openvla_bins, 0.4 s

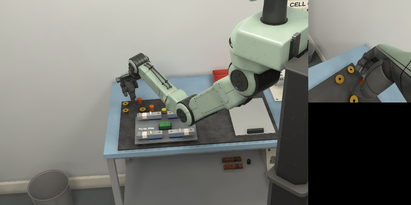R -112 -32 2012, 9 82 57, -41 -49 77, 39, tips 19 27 149, 31 86 150, 8 85 150, -13 48 80. Base. Camera 1222, -8 -81 -58

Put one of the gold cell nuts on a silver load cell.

106 124 159 125 104 110 88 128 128 128 128 128 128 128 128 128 128 128 128 128 128 128
